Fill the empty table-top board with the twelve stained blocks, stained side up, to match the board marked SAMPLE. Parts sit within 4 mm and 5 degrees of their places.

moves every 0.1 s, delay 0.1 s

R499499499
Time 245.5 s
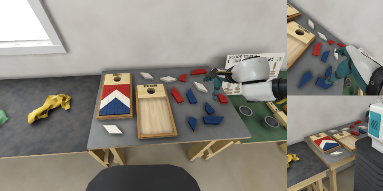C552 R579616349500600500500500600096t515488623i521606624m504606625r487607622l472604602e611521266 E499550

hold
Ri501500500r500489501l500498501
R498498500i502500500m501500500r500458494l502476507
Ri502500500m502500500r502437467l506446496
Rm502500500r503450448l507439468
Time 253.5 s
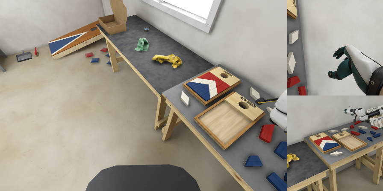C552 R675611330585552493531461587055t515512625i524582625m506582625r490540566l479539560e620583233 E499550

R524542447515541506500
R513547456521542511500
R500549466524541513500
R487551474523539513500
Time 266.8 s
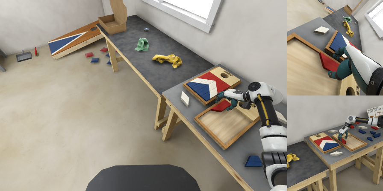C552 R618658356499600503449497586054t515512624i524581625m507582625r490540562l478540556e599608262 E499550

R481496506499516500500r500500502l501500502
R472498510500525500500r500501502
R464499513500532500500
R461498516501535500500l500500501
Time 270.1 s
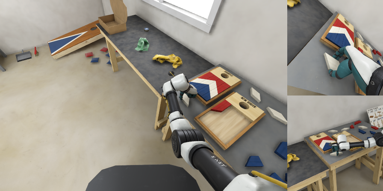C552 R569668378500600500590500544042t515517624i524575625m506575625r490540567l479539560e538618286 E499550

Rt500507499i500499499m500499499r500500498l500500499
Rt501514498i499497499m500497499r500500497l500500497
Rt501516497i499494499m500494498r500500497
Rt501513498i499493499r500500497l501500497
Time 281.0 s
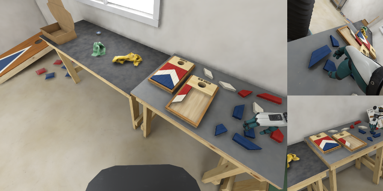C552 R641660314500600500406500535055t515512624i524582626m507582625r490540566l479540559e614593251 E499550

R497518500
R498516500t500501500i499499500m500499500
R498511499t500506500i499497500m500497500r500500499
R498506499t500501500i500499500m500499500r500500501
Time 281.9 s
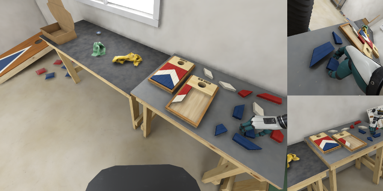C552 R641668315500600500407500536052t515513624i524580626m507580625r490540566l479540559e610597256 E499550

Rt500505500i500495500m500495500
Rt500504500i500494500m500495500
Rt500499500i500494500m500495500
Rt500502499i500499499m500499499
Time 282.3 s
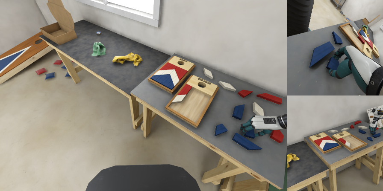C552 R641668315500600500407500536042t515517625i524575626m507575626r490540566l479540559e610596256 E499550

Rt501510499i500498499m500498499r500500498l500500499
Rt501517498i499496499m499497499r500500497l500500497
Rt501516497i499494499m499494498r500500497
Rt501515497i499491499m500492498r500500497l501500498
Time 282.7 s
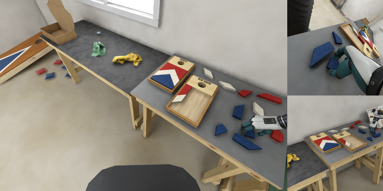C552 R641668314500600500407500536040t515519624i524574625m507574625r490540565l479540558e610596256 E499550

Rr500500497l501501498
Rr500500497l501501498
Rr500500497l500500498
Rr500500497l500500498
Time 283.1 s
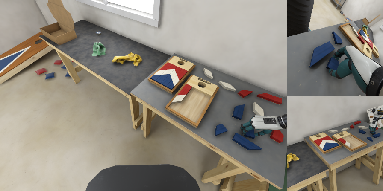C552 R641668315500600500407500536039t515519624i524574626m507574625r490540561l479541555e610596256 E499550

R498493499
R498486499r500501498l500501498
R498478499
R495473499
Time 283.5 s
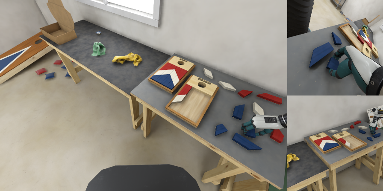C552 R641665315500600500407500536039t515519624i524574626m507574625r491540558l479541552e611596255 E499550

R491473501r499501499l500501499
R486478503500501500500
R473485510500503500500
R454492518500505500500m499492498r500501499
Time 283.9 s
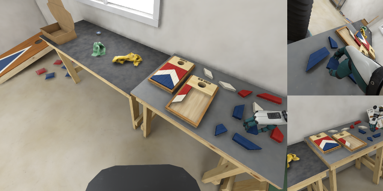C552 R639658315501600500407500536039t515519624i524574626m507574625r490541557l478542551e615591249 E499550

R438496524500506501500
R431498526500506501500
R430498527501506501500
R432498528501506500500
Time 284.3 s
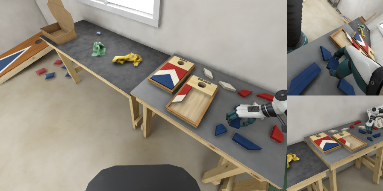C552 R616656325500600499410500543039t515519624i523574626m506573625r490542556l478542551e615593244 E499550

R432499528501507500500
R431499528500507500500
R431498527500507500500
R432498528500506500500
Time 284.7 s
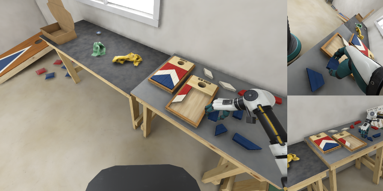C552 R594656335500600500413500550039t515519624i523574626m506573625r490542556l478542551e605607247 E499550

R432498528501506500500
R431498528501506500500
R432499527500506500500
R432501527500506500500
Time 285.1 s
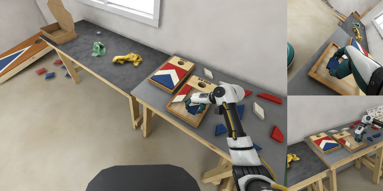C552 R570656346500600500418500557039t515519624i523574626m506573625r490542556l478542551e583623257 E499550

R441504523500506500500
R456505517
R475503509501502499500
R489501503
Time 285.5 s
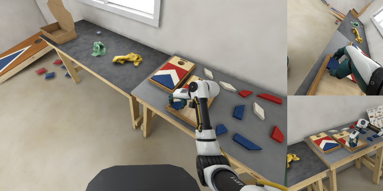C552 R547658355500600499422500563039t515519624i523574626m506573625r490542556l478542551e558629266 E499550

hold
hold
hold
Rt500515497m500493498r500501499
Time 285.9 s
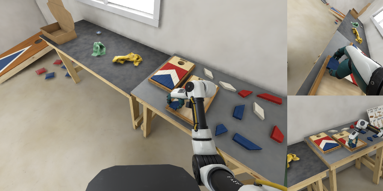C552 R546658356500600500422500563039t515519624i523574626m506573625r490542556l478542551e554629267 E499550

hold
hold
R500498500
hold
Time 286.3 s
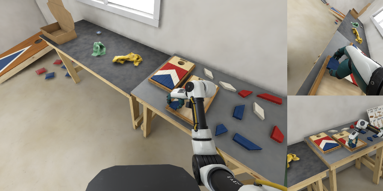C552 R546658356500600500422500563039t515519624i523573626m506573625r490543556l478542551e554629267 E499550

hold
hold
R500504498
R500508499
R502508503
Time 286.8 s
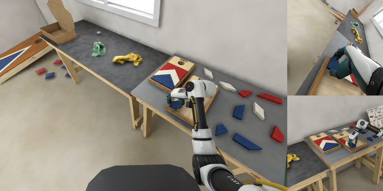C552 R546658356500600501422500563039t515519624i523573626m506573625r490543556l478542551e555629267 E499550

R503504508
R503502507502500501500
R501505502502500503500
R499506499503500504500
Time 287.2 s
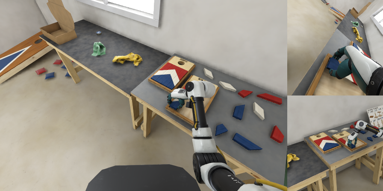C552 R547661358500600500422500563039t515519624i523573626m506573625r490543556l478542551e555629269 E499550

R498505499503500504500
R498502499503500503500
hold
hold
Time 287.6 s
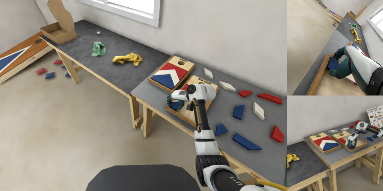C552 R547664358495600504422493563039t515519624i523573626m506573625r490543556l478542551e557629266 E499550

hold
Rt501508499i500496499m500496499
Rt499500500i500499500m500499500
Rt500498500i500502500m500502500
Rt500496500i500505500m500504500
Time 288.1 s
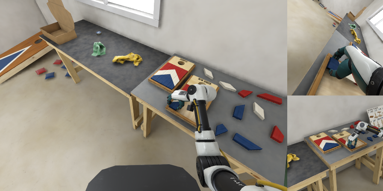C552 R547664358494600505423493563041t515518624i524574626m506574625r490543556l478542551e558629266 E499550

Rm500504500
Rt500498500i500504500m500503500r500500501
Rr500499502l500500503
Rt501500500r500498506l501498505
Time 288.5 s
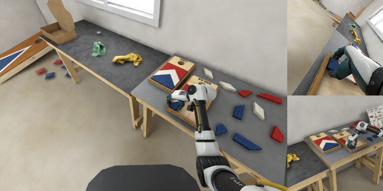C552 R547664358494600505423493563049t514514624i524579626m506578625r490543556l478542551e558629266 E499550

R498495500499500499500t501499500i500501500m500502500r500499504l501497504
R498489500499500498500r500499506l501498504
R498483500498500497500t500498500i500502500m500503500r500499505l500500503
R499479500496500496500t500498500l500500503
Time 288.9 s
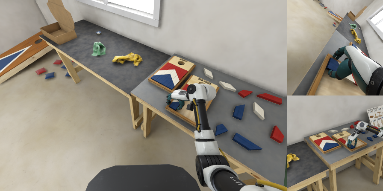C552 R546663359495600504422494563051t515514624i524580626m506580625r490541562l479539556e557629267 E499550

R499480500496500496500
R499486500r500500501
hold
Rl500500501
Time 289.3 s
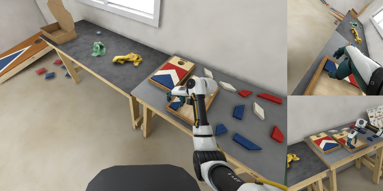C552 R547657359499600500422499563054t515512624i524581626m506582625r490540565l479539559e555628270 E499550

hold
hold
B502499502
B508495508
B517490518
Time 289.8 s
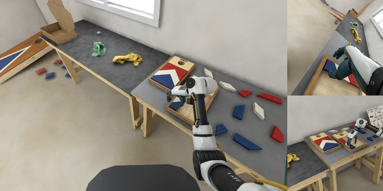C552 R547656359500600500422500563054t515512624i524581626m506582625r490540566l479539560e555628271 E499550

R500500502 B527486528
B535482536
B542478542
R499500502 B546476546
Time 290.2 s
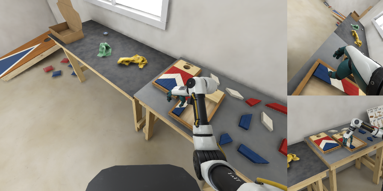C551 R547656360500600500422500563055t515512624i524581626m506582625r490540566l479539560e556628273 E499550

B549475549
B549475551
B547476548
B544478545
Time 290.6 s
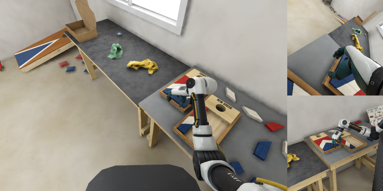C552 R546656358500600500422500563055t515512624i524581626m506582625r490540566l479539560e554628270 E499550

B538481538
B530484531
B521488522
B512493513
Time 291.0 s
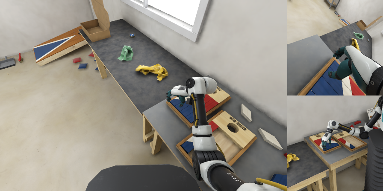C552 R546656358500600499422500563055t515512624i524581626m506582625r490540566l479539560e554628269 E499550

hold
hold
hold
hold
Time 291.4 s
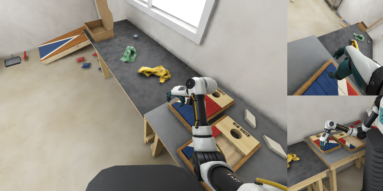C552 R546656357500600500422500563055t515512624i524581626m506582625r490540566l479539560e554628269 E499550

hold
hold
hold
hold
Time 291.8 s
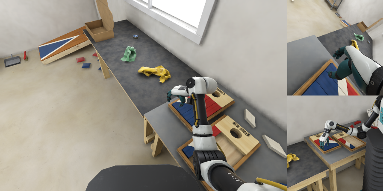C552 R547656359500600500422500563055t515512624i524581626m506582625r490540566l479539560e555628270 E499550

hold
hold
hold
E498500
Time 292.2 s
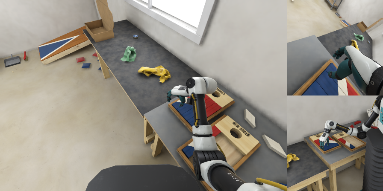C552 R547656359500600500422500563055t515512624i524581626m506582625r490540566l479539560e555628270 E499550

E482504
E453510
E417517
E388523
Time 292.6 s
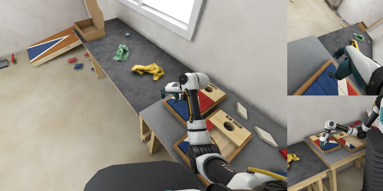C552 R539656361500600500419500558055t515512624i524581626m506582625r490540566l479539560e553628274 E495551

E371526
E371526
E390522
E423516
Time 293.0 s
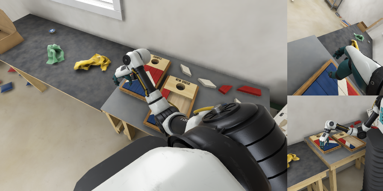C559 R464654364500600500400500507055t515512624i524581626m506582625r490540566l479539560e521625297 E464558

hold
hold
hold
hold
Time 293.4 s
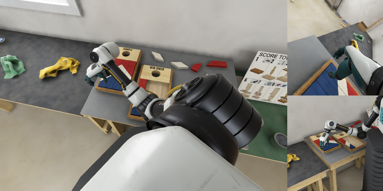C561 R438653355500600500401500487055t515512624i524581626m506582625r490540566l479539560e507624301 E452560

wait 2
R501498499500501500500
R507498501500505500500
R517498503501512500500
R534499508501524500500
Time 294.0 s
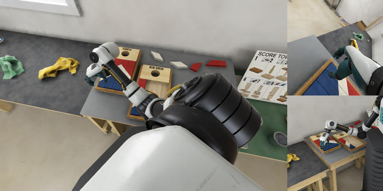C561 R438653355500600500401500489055t515512624i524581626m506582625r490540566l479539560e508625300 E452560

R549499512500536500500
R558499515500542500500
R560498516500544500500
R559498516500544500500
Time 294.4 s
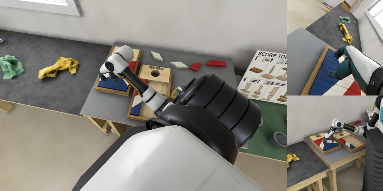C561 R457653360500600500406500535055t515512624i524581626m506582625r490540566l479539560e526628297 E452560

R558498516500544500500
R558499515500544499500
R558499516500544499500
R558499516500544499500
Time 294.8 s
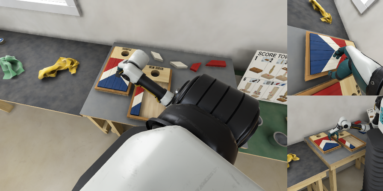C561 R479653366500600500440500580055t515512624i524581626m506582625r490540566l479539560e548626294 E452560

R559499516500545499500
R559500516500544499500
R559500517500545499500
R559499517500545499500
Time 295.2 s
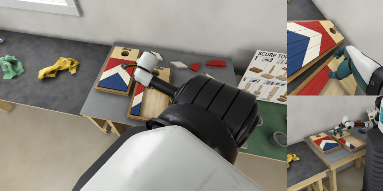C561 R498652370499600500485500599055t515512624i524581626m506582625r490540566l479539560e563619295 E452560

R560499517500545499500
R560499517500545499500
R560499517500545499500
R560499517499545499500
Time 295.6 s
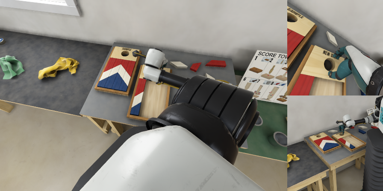C561 R523653377499600500547500588055t515512624i524581626m506582625r490540566l479539560e574607303 E452560

R560499517499545499500
R561498517499545499500
R560498517499545499500
R560497517499545499500
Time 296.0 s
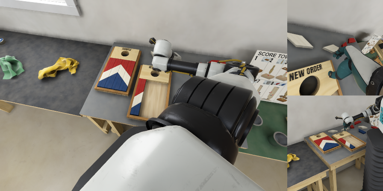C561 R545653383499600500587501549055t515512624i524581626m506582625r490540566l479539560e580591313 E452560

R559497516500545499500
R560497516500545499500
R559498516500543499500
R551500513500538500500
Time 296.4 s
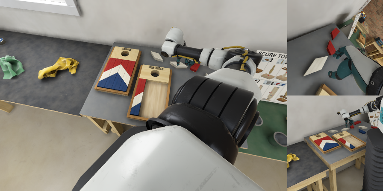C561 R568653389499600500600501492055t515512624i524581626m506582625r490540566l479539560e579584320 E452560

R543502510500532499500
R536504508500527499500
R529506506500522499500
R521507504500517499500
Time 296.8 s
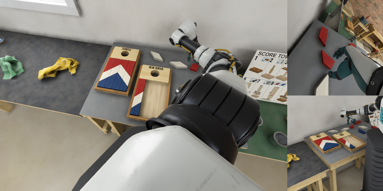C561 R585654394499600500588501452055t515512624i524581626m506582625r490540566l479539560e569591324 E452560

R511505501500510499500
hold
hold
hold
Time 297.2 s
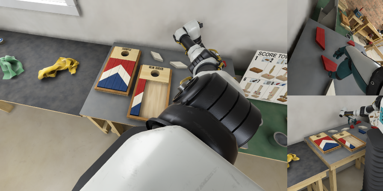C561 R589656394499600499581500442055t515512624i524581626m506582625r490540566l479539560e558594329 E452560

hold
hold
R498497497
R497497496
hold
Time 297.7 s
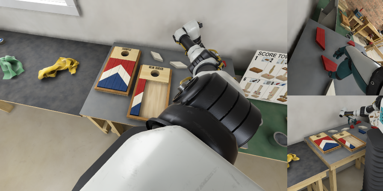C561 R589656395500600500582500442055t515512624i524581626m506582625r490540566l479539560e558594329 E452560

hold
hold
R499505497
R500512497
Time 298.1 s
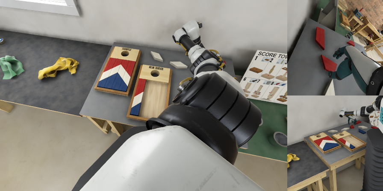C561 R589656394500600500582500442055t515512624i524581626m506582625r490540566l479539560e559594328 E452560

R499518497
R499516497t500502500i500499500m500499500
R498511497t500506500i500497500m500497500r500500499l500500499
R499505497t500501500i500499500m500499500r499500500l500499500
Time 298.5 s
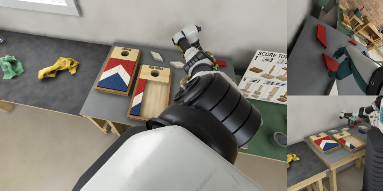C561 R589661394500600500582500442055t515512624i524581626m506582625r490540566l479539560e553596330 E452560

R499501497
Rr500500501
Rl501500500
Rt500505500i500495500m500495500
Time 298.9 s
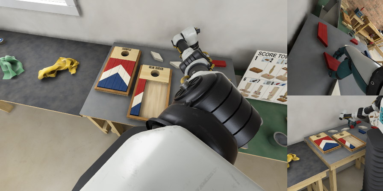C561 R589665394500600500582500442052t515514624i524580626m506581625r490540566l478539560e550596331 E452560

Rt500505500
Rt500505500i500495500m500495500
Rt500504500i500494500m500495500
Rt500499500i500494500m500495500
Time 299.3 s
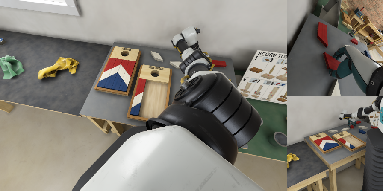C561 R589665394500600500582500442043t515518624i524575626m506576625r490540566l479539560e550596331 E452560

Rt500502500i500498500m500499500
Rt501509499i499498499m500498499r500500498l500501498
Rt501516497i499496498m500496498r500500497l500500497
Rt501516497i499494498m500494498r500500497
